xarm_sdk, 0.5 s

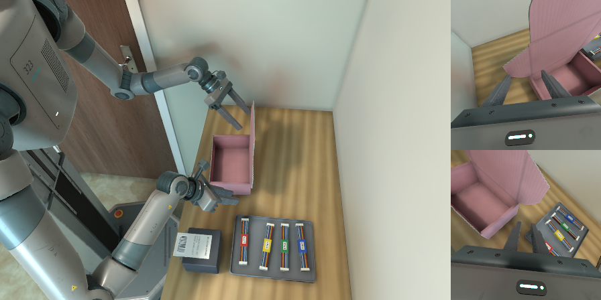R 542 -134 893, 63 19 -75, 43 -90 13, 27. L 625 184 935, 60 -36 -72, -50 -87 2, 84. Base. Camera 513 -639 1794, 3 62 -78, 99 -11 -5
right.set_servo_cartesian([542.4, -134.4, 892.8, 170.3, -40.4, 31.8])
right.set_gripper_position(180)
left.set_servo_cartesian([624.6, 184.1, 934.8, 178.7, -44.0, -29.0])
left.set_gripper_position(557)
base.move(0.0, 0.0, 0.0)

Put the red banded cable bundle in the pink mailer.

right.set_servo_cartesian([539.9, -189.4, 880.6, 172.0, -28.2, 53.6])
right.set_gripper_position(219)
left.set_servo_cartesian([624.7, 184.0, 934.5, 178.6, -44.0, -28.9])
base.move(0.1, 0.0, 0.0)
